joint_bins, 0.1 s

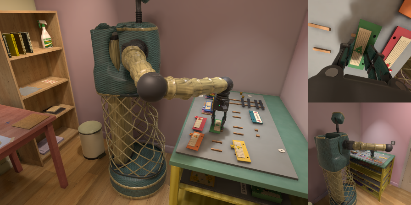R joints 85 67 81 119 -98 -80 153, 618 -327 53, 0 0 -100, -99 16 0, 39. Torso joints 711. Base. Camera 470 -1342 632, -20 88 -43, 97 23 0

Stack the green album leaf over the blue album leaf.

127 128 127 128 127 129 128 88 128 128 128 128
